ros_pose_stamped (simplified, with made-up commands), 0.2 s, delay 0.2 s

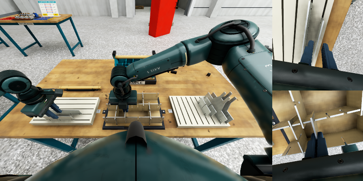R 352 52 95, 0 0 -100, 0 -100 0, 2. L 327 380 98, 0 0 -100, -100 0 0, 20. Base. Head 0 48. Camera 108 0 507, 67 0 -74, 0 -100 0
right_pose: {position: {x: 0.3520, y: 0.0520, z: 0.0951}, orientation: {x: 1.000, y: 0.001, z: 0.001, w: 0.000}}
right_gripper: {position: 0.0022}
left_pose: {position: {x: 0.3266, y: 0.3801, z: 0.0982}, orientation: {x: 0.708, y: -0.706, z: 0.001, w: 0.001}}
left_gripper: {position: 0.0204}
base: {forward: 0.0000, left: 0.0000, turn_left: 0.000}
head: {pan: -0.001, tilt: 0.837}

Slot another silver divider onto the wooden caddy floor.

right_pose: {position: {x: 0.3520, y: 0.0518, z: 0.0753}, orientation: {x: 1.000, y: 0.000, z: 0.001, w: 0.000}}
right_gripper: {position: 0.0003}
left_pose: {position: {x: 0.3267, y: 0.3803, z: 0.0982}, orientation: {x: 0.708, y: -0.706, z: 0.001, w: 0.001}}
base: {forward: 0.0000, left: -0.0001, turn_left: 0.000}
